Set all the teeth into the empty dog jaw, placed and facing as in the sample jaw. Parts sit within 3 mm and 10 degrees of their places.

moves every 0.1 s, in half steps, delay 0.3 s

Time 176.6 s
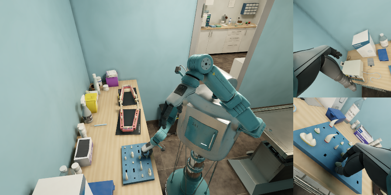C536 R500771423500600500401500483011t516529624i515566625m507543574e553739494 L526608357495600495568508573096t515512623i521394624m504394625e598611381

Rt500501500i500498500
Rt499503500i500496500
hold
Rt500503500i501495500
Rt500503500i500495500
Ri500495500
Rt500503500i500495500
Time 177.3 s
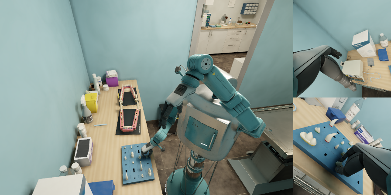C536 R500771423500600500401500483007t515531624i515562625m507543574e553739494 L526608357495600495568508573096t515512623i521394624m504394625e598611381

Rt500503501i501494500
Rt500502500i500496499
Rt500505498i501493497m500500497
Rt501505498i501494497
Rt501509498i502491498m500500497
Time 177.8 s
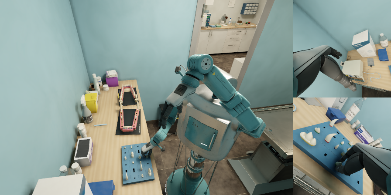C536 R500771423500600500401500483002t515533625i516558626m507543574e553739494 L526608357495600495568508573096t515512623i521394624m504394625e598611381

Rm500500497
Rm500500497
Ri501491497m500500497
hold
R502498499m500500497
